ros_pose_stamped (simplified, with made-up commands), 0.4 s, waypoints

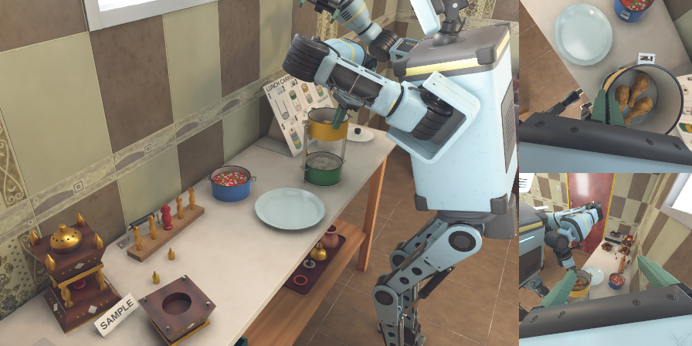R 529 -108 546, -21 94 -27, 87 31 40, 110. L 336 103 248, 22 20 -95, 70 -71 1, 3. Base. Camera -143 1324 846, 46 -72 -52, -84 -54 0
right_pose: {position: {x: 0.5292, y: -0.1083, z: 0.5460}, orientation: {x: -0.355, y: -0.712, z: -0.470, w: 0.383}}
right_gripper: {position: 0.1100}
left_pose: {position: {x: 0.3355, y: 0.1034, z: 0.2484}, orientation: {x: -0.914, y: -0.376, z: -0.142, w: 0.052}}
left_gripper: {position: 0.0035}
base: {forward: 0.0000, left: 0.0000, turn_left: 0.000}

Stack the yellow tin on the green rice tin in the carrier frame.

right_pose: {position: {x: 0.5289, y: -0.1083, z: 0.5464}, orientation: {x: -0.355, y: -0.712, z: -0.470, w: 0.383}}
left_pose: {position: {x: 0.3350, y: 0.1036, z: 0.1880}, orientation: {x: -0.914, y: -0.376, z: -0.143, w: 0.050}}
left_gripper: {position: 0.0004}
base: {forward: -0.0001, left: 0.0000, turn_left: 0.000}
